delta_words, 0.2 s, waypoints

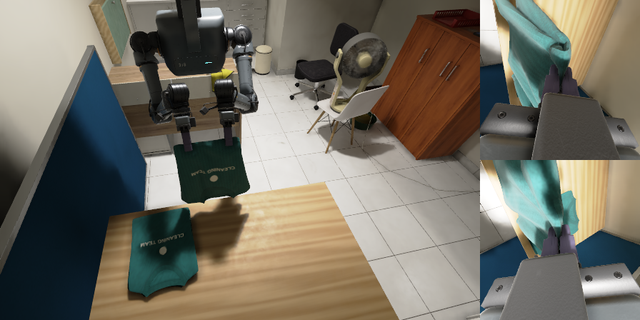R -197 643 637, 14 81 -56, 16 -58 -80, 7. L -40 644 670, 8 82 -57, 16 -57 -80, 8. Base. Camera 1838, 1 75 67, 100 -1 0

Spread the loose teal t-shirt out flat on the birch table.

R left 1 close 7 L left 1 tipaway 0 close 7 B461539500
